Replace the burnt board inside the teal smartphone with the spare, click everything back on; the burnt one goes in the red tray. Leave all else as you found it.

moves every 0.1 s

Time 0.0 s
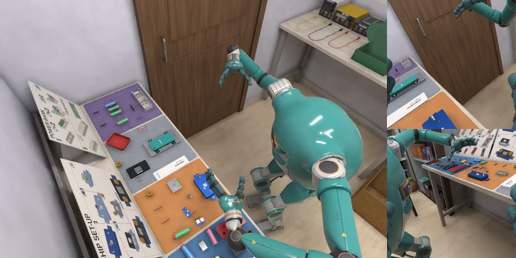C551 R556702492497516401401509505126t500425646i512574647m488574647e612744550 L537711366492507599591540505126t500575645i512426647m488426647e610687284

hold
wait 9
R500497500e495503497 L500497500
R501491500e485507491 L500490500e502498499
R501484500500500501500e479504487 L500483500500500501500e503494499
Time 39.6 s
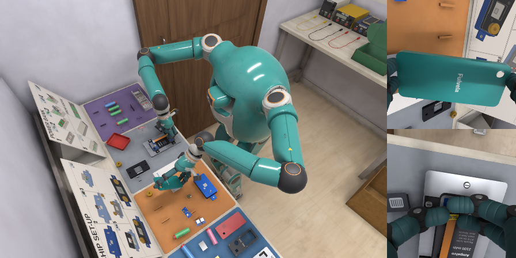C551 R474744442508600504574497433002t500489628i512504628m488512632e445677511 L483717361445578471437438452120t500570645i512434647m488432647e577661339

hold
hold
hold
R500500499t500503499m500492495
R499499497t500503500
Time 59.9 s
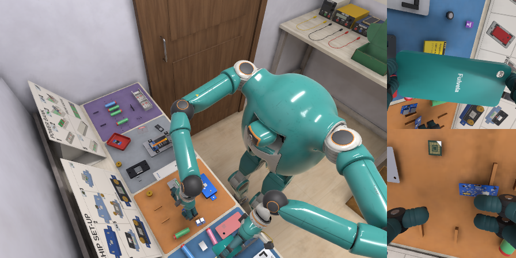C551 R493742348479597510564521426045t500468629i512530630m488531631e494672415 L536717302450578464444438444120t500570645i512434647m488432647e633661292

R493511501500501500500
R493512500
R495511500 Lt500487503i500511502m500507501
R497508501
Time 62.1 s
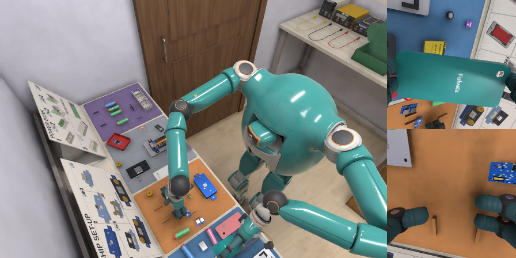C551 R483745350480597510564521426046t500468629i512531631m488531631e492674418 L536717302450578464444439444120t500570645i512434647m488432647e633661292

R506497498498500496500e498496502
R509498497497500494500
R512498495495500492500
R514500495494500490500
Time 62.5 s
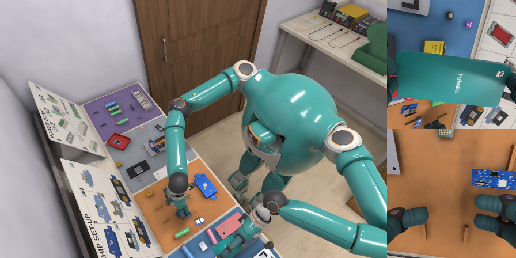C551 R487744348488599505565512425046t500468629i512531631m488531631e491674419 L536717302450578464444439444120t500570645i512434647m488432647e633661292

R513501495495500491500
R510502496496500493500
R506501497497500495500
R504501499499500497500
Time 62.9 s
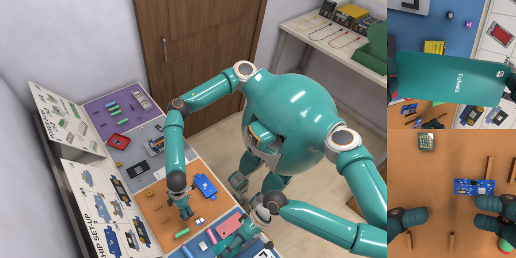C551 R492745346500600499566499425046t500468629i512531631m488531631e490676421 L536717302450578464444438444120t500570645i512434647m488432647e633661292

R502501500
hold
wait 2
R500499500500501500500t500507500i500491500m500491500
R500498500500503499500i500490500m500490500
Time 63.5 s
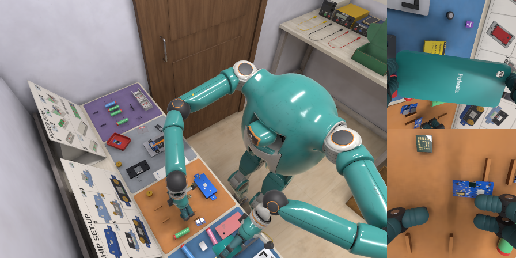C551 R493745346501600499565499424043t500469629i512530631m488529631e490677421 L536717302450578464444438444120t500570645i512434647m488432647e633661292

R501498500499507499500i500495500m500495500
R501498500499511499500t500503500i500495500m500495500
R502499500499514499500t500502500
R502499499499516498500t500502500
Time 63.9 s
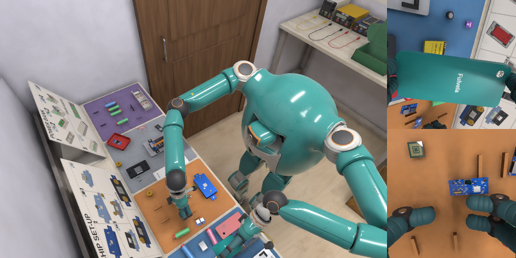C551 R493744346502600498555497417030t500475629i512522631m488522631e489677422 L536717302450578464444439444120t500570645i512434647m488432647e633661292

R502500499499517498500t500503500m500499500
R502499500499518498500t500502499i500497499m500497499
R503499500499518498500t500502500i500500499m500500499 Lm500508502
R503500499499517498500m500501500e499498502
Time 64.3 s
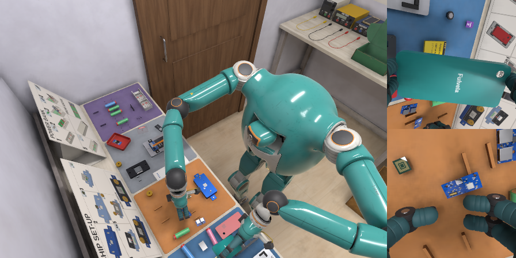C551 R494744346504600496531495405025t500478629i512520631m488520630e488678423 L536717302450578464444439444120t500570645i512434647m488432647e633661292

R502500499499517498500i500501500m500501500
R502499500499517498500
R502500500500517497500
R502500500500517497500
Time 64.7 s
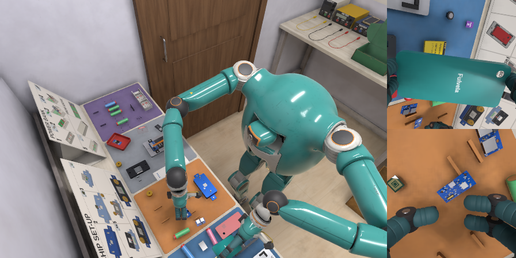C551 R495744346506600493501493400025t500478630i512520630m488520630e488677424 L536717302450578464444439444120t500570645i512434647m488432647e633661292

R503500500500517497500
R503500500499517498500
R503499499499517498500
R502499499500517497500
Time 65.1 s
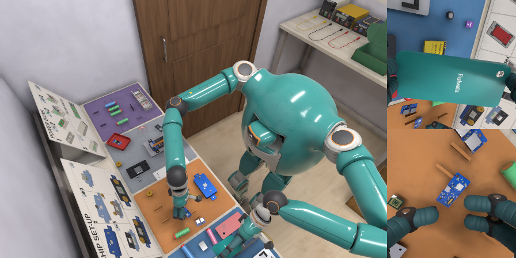C551 R497744346507599491475493403025t500478630i512520630m488520630e487678426 L536717303450578464444439444120t500570645i512434647m488432647e633661292

R502500499500517497500
R502500500500517497500
R502500500500517497500e498498502
R502500500500517496500
